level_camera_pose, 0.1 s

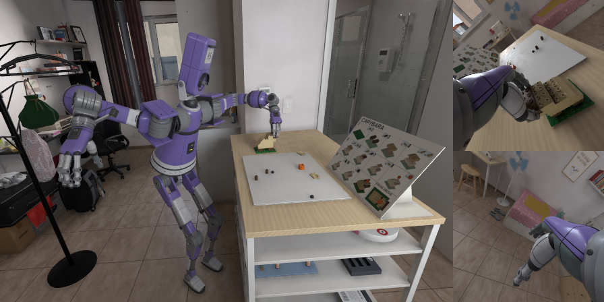R -434 287 592, 0 100 -1, -7 -1 -100, 96, tips 15 -12 123, 21 106 124, 4 106 125, -13 107 122. L 273 445 1341, 0 100 0, -5 0 100, 57, tips 16 -12 125, 24 -84 125, 6 -84 125, -10 -43 56. Base. Camera 553, -2 38 93, 100 6 0
R391572398500600499493499400096t500500500i500500500m500500500r500500500 L568611585500600500495500600057t500500500i500500500m500500500r500500500 B500500500

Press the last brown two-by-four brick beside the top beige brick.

L568612585500600500495500600042t504457487i498523497m499523494
